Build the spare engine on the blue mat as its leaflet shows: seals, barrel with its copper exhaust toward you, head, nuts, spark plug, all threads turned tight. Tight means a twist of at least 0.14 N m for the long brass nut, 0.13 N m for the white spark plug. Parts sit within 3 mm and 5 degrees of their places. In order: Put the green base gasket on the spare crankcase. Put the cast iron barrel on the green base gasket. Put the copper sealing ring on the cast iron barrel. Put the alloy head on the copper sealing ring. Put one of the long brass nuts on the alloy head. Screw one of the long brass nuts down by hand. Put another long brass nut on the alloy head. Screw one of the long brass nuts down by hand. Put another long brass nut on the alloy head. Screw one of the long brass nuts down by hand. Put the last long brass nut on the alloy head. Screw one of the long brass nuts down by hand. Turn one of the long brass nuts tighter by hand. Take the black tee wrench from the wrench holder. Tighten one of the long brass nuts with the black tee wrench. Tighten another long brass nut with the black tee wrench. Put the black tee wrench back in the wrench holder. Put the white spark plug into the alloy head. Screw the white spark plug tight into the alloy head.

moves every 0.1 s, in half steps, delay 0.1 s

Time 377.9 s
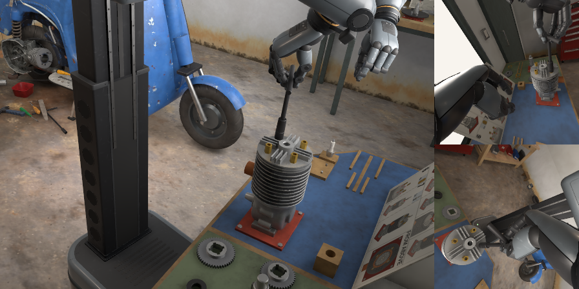C534 R547597461521597516404517524000t516538623i524551624m506554624r487557620e483521432 L597604496475596485495514599008t517470623i525437625m506456575r487460566e571533600

R497498502501538502500
R496498501500538500500
R497498500500538500500
R497498502500538500500
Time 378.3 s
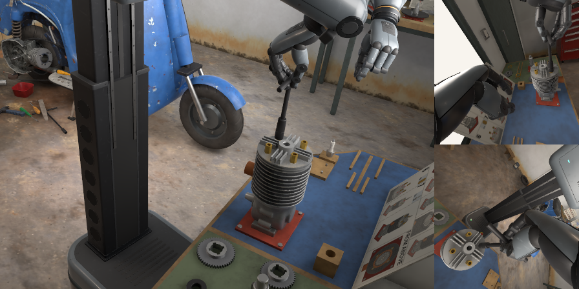C534 R547597461524597509416516551000t516538623i524551624m506554624r487557620e479521429 L597604496474596485495514599008t517470623i525437625m506456575r487460566e571533600

R497498502500538500500
R497498502500538500500
R497496502500538500500
R498496501500538500500
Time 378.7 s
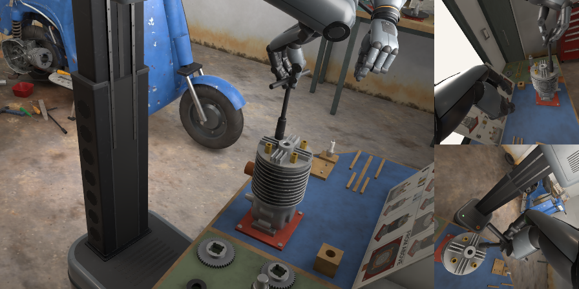C534 R547597461526597502434516573000t516538623i524551624m506554624r487557620e474520425 L597604496474596485495514599008t517470623i525437625m506456575r487460566e571533600

R498498501500538500500
R497498502500536500500e481484492
R497498502500536500500
R500498503500538500500
